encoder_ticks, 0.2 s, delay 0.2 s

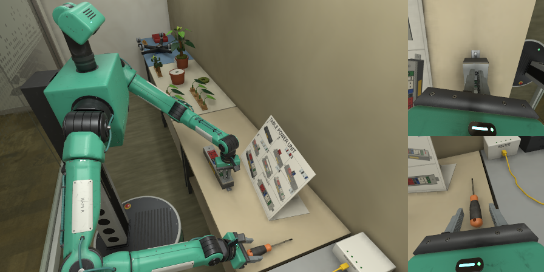R joints -8 57 -12 93 -126 17 1, 579 -516 58, 82 13 -56, 17 -99 1, 60. L joints 50 -8 -67 63 43 -93 151, 563 -146 61, -3 0 -100, -100 1 3, 8. Torso joints 735. Base. Camera 362 -911 942, 10 78 -62, 99 -16 -4
1954,2701,1907,3107,609,2239,2059,60,2612,1954,1291,2763,2535,985,3764,8,735,0,0,2048

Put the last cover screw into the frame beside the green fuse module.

1954,2701,1907,3107,609,2239,2059,60,2612,1955,1291,2767,2532,985,3766,0,736,0,0,2048
